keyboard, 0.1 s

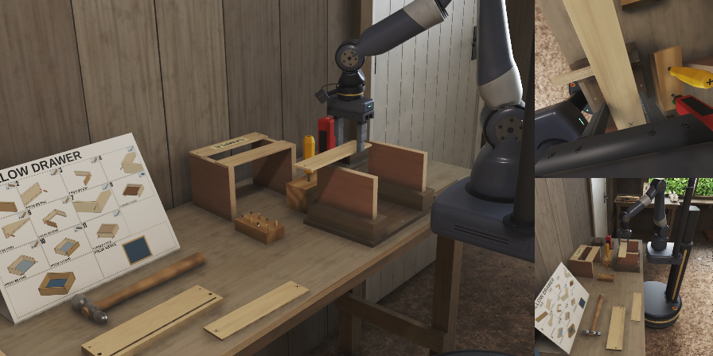R 189 513 1542, 0 100 0, -72 0 69, 55. Base. Camera 714, -1 36 93, 100 3 0

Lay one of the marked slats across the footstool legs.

> d13 f1 w19 x10
